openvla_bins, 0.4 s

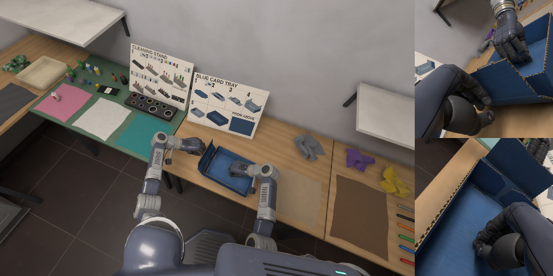R 137 199 1036, -15 44 88, -86 -50 10, 0, tips 15 45 122, 22 50 125, 4 44 122, -13 51 121, -28 53 109. L -36 84 1028, 41 43 80, -91 26 32, 7, tips 15 -36 125, 20 -58 125, 4 -58 125, -12 -59 122, -27 -61 109. Base. Camera 1004, 5 -50 -86

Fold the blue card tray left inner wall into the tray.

128 128 128 128 128 128 0 128 128 128 128 128 128 128 128 128 128 128 128 128 128 128 135 127 118 127 131 147 31 128 130 128 129 125 129 128 126 128 128 127 128 128 126 128 128 128 128
